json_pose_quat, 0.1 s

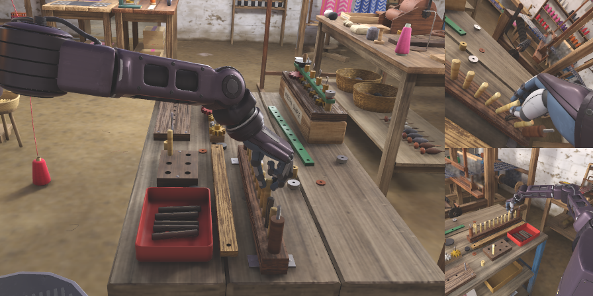R 561 -464 110, 0 0 -100, 94 -33 0, 5, tips 12 28 104, 21 47 105, 5 46 106, -8 35 51, -17 32 46. Base. Camera 218 -1013 482, 37 82 -43, 92 -39 5
{"arm": {"position": [0.561, -0.464, 0.110], "rotation": [0.001, 0.817, 0.577, 0.000], "gripper": 0.005, "thumb": [0.012, 0.028, 0.104], "index": [0.021, 0.047, 0.105], "middle": [0.005, 0.046, 0.106], "ring": [-0.008, 0.035, 0.051], "little": [-0.017, 0.032, 0.046]}, "base": [0.000, 0.000, 0.000]}

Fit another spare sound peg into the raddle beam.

{"arm": {"position": [0.561, -0.462, 0.104], "gripper": 0.000, "thumb": [0.013, 0.032, 0.104], "index": [0.019, 0.043, 0.104], "middle": [0.005, 0.046, 0.105]}}
